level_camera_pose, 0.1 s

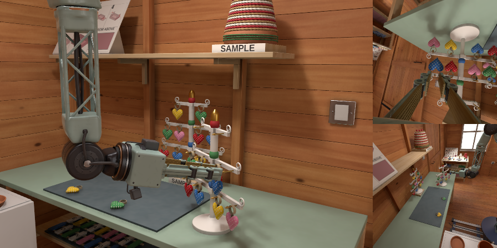R 66 285 882, 87 23 43, -44 0 90, 26. Base. Camera 510, 0 17 99, 100 -1 0
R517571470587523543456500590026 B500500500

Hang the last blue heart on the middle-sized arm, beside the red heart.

R517571471587524543456500590011
